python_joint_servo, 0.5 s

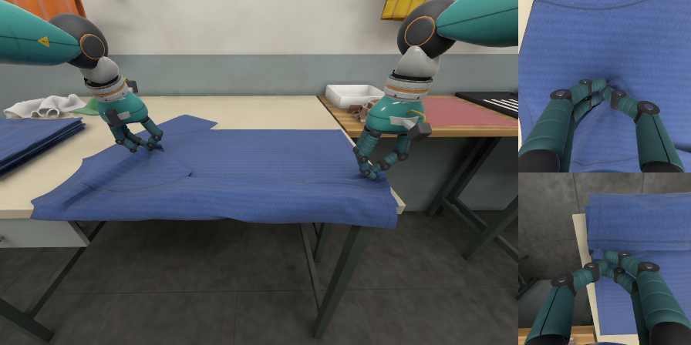R joints 75 47 -76 71 85 -75 -52, 546 -233 814, 0 1 -100, -1 100 1, 0, tips 0 -3 142, 12 7 145, -12 1 143. L joints 69 43 -63 57 -112 62 -60, 650 271 812, 32 -1 -95, 1 -100 2, 0, tips 0 4 141, 12 -6 144, -12 -7 145. Torso joints 485. Base. Head 0 35. Camera 196 0 1058, 81 0 -58, 0 -100 0
right.servo_j([1.303, 0.828, -1.324, 1.236, 1.475, -1.302, -0.902])
right.gripper.move(0.000)
right.move_thumb(0.000, -0.003, 0.142)
right.move_index(0.012, 0.007, 0.145)
right.move_middle(-0.012, 0.001, 0.143)
left.servo_j([1.200, 0.748, -1.098, 0.996, -1.952, 1.086, -1.046])
left.gripper.move(0.000)
left.move_thumb(0.000, 0.004, 0.141)
left.move_index(0.012, -0.006, 0.144)
left.move_middle(-0.012, -0.007, 0.145)
torso.move(0.485)
base.move(0.000, 0.000, 0.000)
head.move(-0.001, 0.619)

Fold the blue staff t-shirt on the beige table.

right.servo_j([1.305, 0.770, -1.321, 1.117, 1.478, -1.296, -0.966])
right.move_thumb(0.000, 0.016, 0.129)
right.move_index(0.012, -0.012, 0.136)
right.move_middle(-0.012, -0.012, 0.136)
left.servo_j([1.198, 0.746, -1.099, 0.994, -1.954, 1.083, -1.046])
left.move_thumb(0.000, -0.014, 0.130)
left.move_index(0.012, 0.010, 0.136)
left.move_middle(-0.012, 0.011, 0.135)
